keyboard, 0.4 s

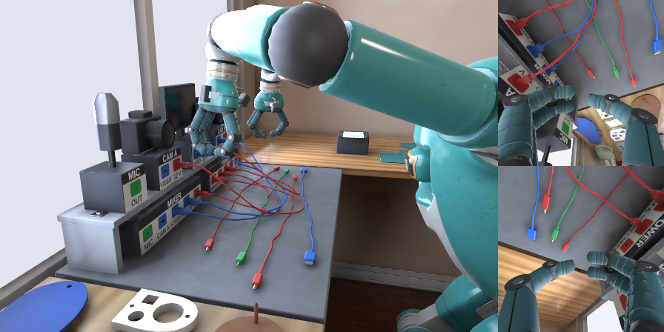R 55 220 1122, -4 98 18, -97 0 -23, 15, tips 0 -17 129, 12 16 131, -12 15 130. L -74 173 696, -14 98 -12, 71 2 -70, 15, tips 0 17 130, 12 -15 131, -12 -16 131. Base. Camera 346, 0 27 96, 100 1 0

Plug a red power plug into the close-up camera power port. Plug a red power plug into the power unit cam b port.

R> d13 f32 w22 e16 L> a5 f24 s32 q16
